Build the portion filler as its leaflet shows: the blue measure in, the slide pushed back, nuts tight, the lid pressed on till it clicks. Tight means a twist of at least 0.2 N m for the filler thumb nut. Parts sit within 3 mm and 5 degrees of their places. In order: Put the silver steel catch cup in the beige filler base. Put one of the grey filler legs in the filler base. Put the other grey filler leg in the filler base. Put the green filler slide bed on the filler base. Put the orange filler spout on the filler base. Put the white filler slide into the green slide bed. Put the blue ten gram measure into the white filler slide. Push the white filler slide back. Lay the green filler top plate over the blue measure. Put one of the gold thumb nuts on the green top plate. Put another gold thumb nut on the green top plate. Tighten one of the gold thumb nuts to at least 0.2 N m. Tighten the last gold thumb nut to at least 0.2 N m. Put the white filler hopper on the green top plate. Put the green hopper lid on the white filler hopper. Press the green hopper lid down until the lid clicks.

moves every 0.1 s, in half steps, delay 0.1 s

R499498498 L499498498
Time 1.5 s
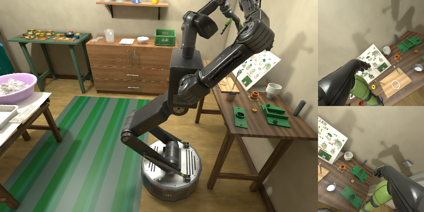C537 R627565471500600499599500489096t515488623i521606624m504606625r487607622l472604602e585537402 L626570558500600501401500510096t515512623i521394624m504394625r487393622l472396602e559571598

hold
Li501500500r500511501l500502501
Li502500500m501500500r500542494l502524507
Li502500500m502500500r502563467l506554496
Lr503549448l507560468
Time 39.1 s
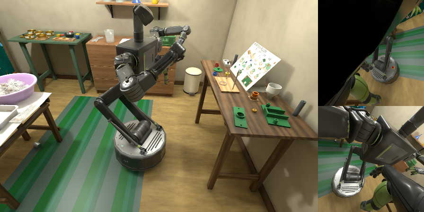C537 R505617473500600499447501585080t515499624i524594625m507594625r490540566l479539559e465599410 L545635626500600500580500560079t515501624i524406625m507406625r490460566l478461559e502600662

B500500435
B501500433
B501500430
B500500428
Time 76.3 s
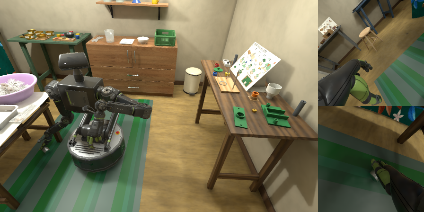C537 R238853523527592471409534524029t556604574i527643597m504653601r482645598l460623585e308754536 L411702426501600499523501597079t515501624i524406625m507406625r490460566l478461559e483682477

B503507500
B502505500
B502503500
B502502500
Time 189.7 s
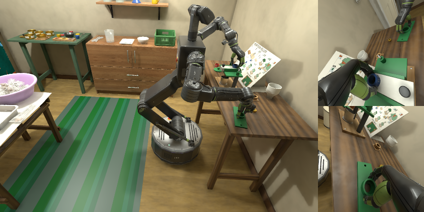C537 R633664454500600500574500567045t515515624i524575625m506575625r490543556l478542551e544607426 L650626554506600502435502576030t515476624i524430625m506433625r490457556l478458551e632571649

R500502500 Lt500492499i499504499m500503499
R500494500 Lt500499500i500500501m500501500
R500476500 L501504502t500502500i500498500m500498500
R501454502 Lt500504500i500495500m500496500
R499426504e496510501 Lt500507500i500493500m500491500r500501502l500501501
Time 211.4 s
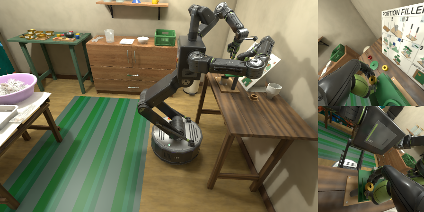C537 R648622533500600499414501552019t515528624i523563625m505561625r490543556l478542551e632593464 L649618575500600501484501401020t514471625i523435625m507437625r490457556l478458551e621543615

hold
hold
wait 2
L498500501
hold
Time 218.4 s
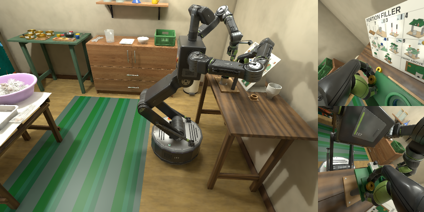C537 R649623532501600500419501559027t518523625i524565626m506566625r490540566l479539559e631594462 L650624575501600501475501403024t515473624i524434625m506434625r490460566l478461559e627549619

R499502503498478501500t498502500i500499500m501500500 L498500501500480500500t500501500i500499500m500504500
Rt496507499i500497499m500498499 Lm500504500
R498502501t496512497i499495498m500497498r500500497l500501498 Lm500505500
R499502503498498501500t496514497i499494498m500495498l501500497 Lt500499500i499501500m501500500
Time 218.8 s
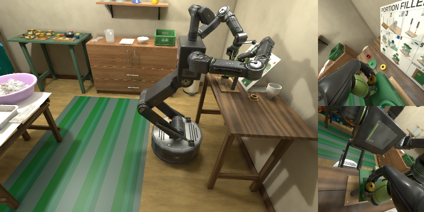C537 R649623532501600499414501551026t520523625i524563625m506566625r490540565l479539559e633595464 L650624575501600501484501401023t515473624i524433625m506437626r490460566l478461559e628549617

Rr500500497l501501497 Lt501495499i499503499m500501499r500500499l501500499
Rt496513497m500495499r500500497l501501498 Lt501490498i499505499m500503498r500500497l501500497
R499500503499518498500i499494499r500500497l500500498 L499500503500518500500t501489498i499506499m500505498
R499500503499546498500r500500497l500500498e476492461 L499500503500546500500t501490498m500505498r500500497l501500497
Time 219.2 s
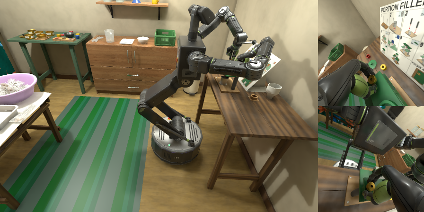C537 R648623532500600499415501552023t521526624i524562625m506565625r490540561l479540556e632595463 L650624575501600501482501402021t515471624i524434625m506437625r491460564l479461558e628549618

R501500502500576500500 L499500503500576500500i499506498m500505498r500500497e487494538
R503500501500600500500t497508498r500501497l500501498 L501500504500600500500i500508498l500500498
R504500501501612497500t500507498m499494498l500501498 L501500504500614500500t498491498r499500497l500500498
R504502501501616497500 L504500499500618500500t499490497i500509498l500500498e483522599
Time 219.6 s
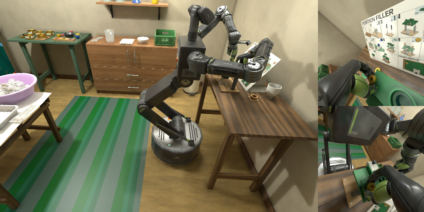C537 R648623532500600498460502592018t517529624i523560625m507565625r491541558l479540553e621593449 L649624576500600501429501429020t517470624i522430626m506440624r491460561l479461555e625550632

R506502498502612499500r499501499l500501498e437470445 L506498494499612498500r500499497l500499498
R505500496502600499500e448456465 L506498487497602499500l500499498
R504500494502592499500t501509498i500499499m500497499r499501499 L506498481496596499500i503511498r500499498
R504500492502590499500 L504496475496596499500r499499499l500499499
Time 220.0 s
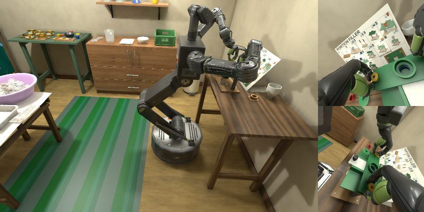C537 R648623533500600498536502593018t518527624i523558625m506563624r490542557l478542551e610585441 L650624580500600504400501497009t515462622i518432626m506443623r490459558l479460552e621559653

R501500491502590499500t502512498i500498500m500496499r500501499 L501496470496598501500r499499499l500499499e477560577
R501500491502590499500 L495496466494598502500r500499499l500499499e479558562
R499500490501588497500 L490498465494596502500t500499500m500501500r500498499e485558549
R498502494499588498500i498494498m500494498r500501500 L490500484496592501500
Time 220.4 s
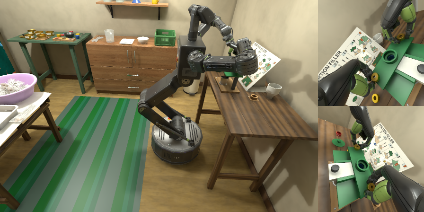C537 R649623533500600500586500551017t521530624i524561625m506564625r490542556l478542551e611575445 L652624577501600503421499561009t508463621i522435626m506443623r490458556l478459551e618570666

R499502496497590499500t498508498 L492498494496590501500t508494499i500507498e508572529
R498502494498590501500e536440583 L492500494498590501500i500508498m500501500e531590511
R496502495498592501500e531436593 L492500494499594503500t507493499e546596493
R496502493498600501500e528438607 L492500496501602502500e554578471
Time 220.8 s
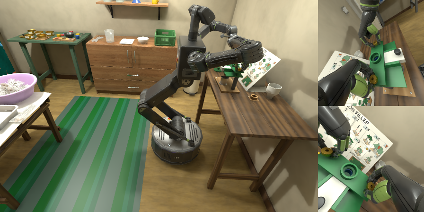C537 R649623533501600501599499487017t520530624i524561625m506563625r490543556l478542551e618562461 L652624576503600502475499597011t509465622i524434626m506443623r490457556l478458551e623587668

R494502496498608501500e527450611 L491502497501608502500
R492502496496614501500e511446614 L491502497501614502500
R492502496496612501500e491442613 L491500499501614502500t504495499i499511497
R493502498498598501500e493464587 L490500501501598502500
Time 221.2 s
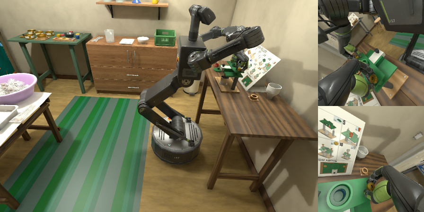C537 R649623533502600500560499420017t520530624i524561625m506563625r490543556l478542551e620550485 L652624574503600500552498585011t510464622i524433626m506443623r490457556l478458551e635594655

R493502498498578501500t500507498i499495499m500495498 L491502503503578501500t503496499i499508498e535498442
R492502501499552503500t500502499i500498499m500498499 L493500504503552501500t502498500i499502500e522492459
R492502501499524503500t500499500i500501500m500501500 L494500508503526501500t501501500i500498500m500499500
R492502501499486503500t500497500i500504500m500503500 L494500508503488501500t501503500i500496500m500496500
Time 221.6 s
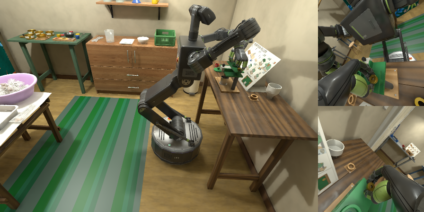C537 R649623532502600500515500401019t520529624i524561625m506564625r490543556l478542551e621549492 L651624574502600500586499551012t508465623i524433626m506443623r490457556l478458551e640594647

R492502501498452501500t500495500i500506500m500505500 L494500508503452501500t501505500i500495500m500494500
R492502501498422501500t496494500i500509500m500506500r500498503l500499504 L496500508500422500500t505509501i500494499m501489501r500502503l500501504
R494502500501402502500t493494500i499509500m500503500r500499503l500499503 L496500508500402500500t507509502m501488502r500503504l500501503e447490575
R497502499501394502500t493495500i499507500r500498506l501498506e482512415 L497500505500394500500t505506501m501490501r500501505l501502506
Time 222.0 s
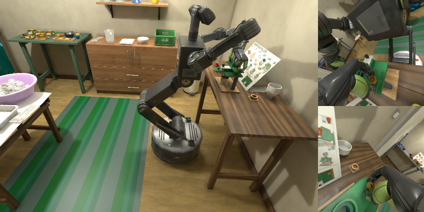C537 R648623533502600499554499416029t519524624i524568625m506570625r490542558l478541553e619549482 L651624575502600501559498581027t511473623i524428625m506433624r490458558l478459553e633593659

R499502496500394500500t494497500r500500504l500499503 L500498500500394500500t502502501i499500500m500497501r500501503l500501503
R499502496500398500500t497500500i500501500r500499506l501499505 L499498498498400501500m500502500l500500503
R499502498500404500500t501505499m501498499 L497498499497406499500i500502500r500500502l500500502e455466534
R499502503500406500500t502510499i500496500m501496499r500499500l501500500e473552408 L496500501499408498500i500503500m500502500r500500502
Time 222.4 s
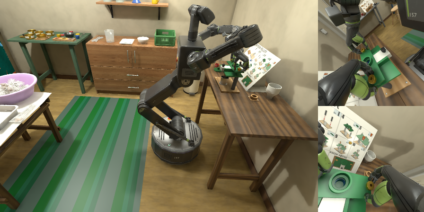C537 R648623531501600500597499476035t514522624i523573625m505570625r490541564l479539558e613557462 L651624575501600501486499599034t514477624i523427625m506429625r490460562l478460557e622587669

R499502503500408500500t502512498i500495500m501495499r500500497l501500497 L497500503500410500500t501500500r500500502
R498502501500410500500 L497500503498412501500i500502501r500500502l501500501
R499502498500412500500t500505499i500497500r500500497l501500497 L497500499498414501500r500500502
R499502498500414500500t498498501i501502501m500500501r500500497e480554454 L497500499500414500500r500500502e519448458
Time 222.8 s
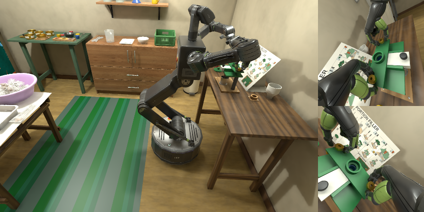C537 R648623532501600499591500542022t517530623i523568625m506566624r490540562l479539556e608569446 L650624576501600501428500569031t515476625i524431625m506430625r490460565l479461559e621578668

R499502498500414500500t498497501l500501498 L498500501500414500500
R500502500500414500500m500501500r500501499l499501500e512566479 L498500501500414500500i500499500
R500502500501412502500t500496500i501501500m500503500r500500506l500500505e535590492 L497500499501412502500
R499502498499406503500m500504500e547584509 L497500499501406502500e528434400
